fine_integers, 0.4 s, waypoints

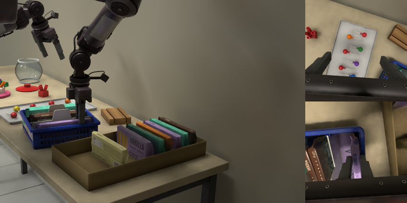R 292 -209 88, 0 0 -100, -38 -93 0, 18. L 450 161 241, 37 -6 -93, -2 -100 6, 110. Base. Camera -587 -1284 564, 73 62 -28, 66 -75 4
29169,-20950,8780,30800,-6067,0,1815,45043,16085,24121,30212,-48,5825,11000,0,0,0

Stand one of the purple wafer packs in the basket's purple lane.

29142,-20943,8840,30799,-6071,-39,3315,45053,16089,24117,30215,-49,5830,11000,-8,10,0
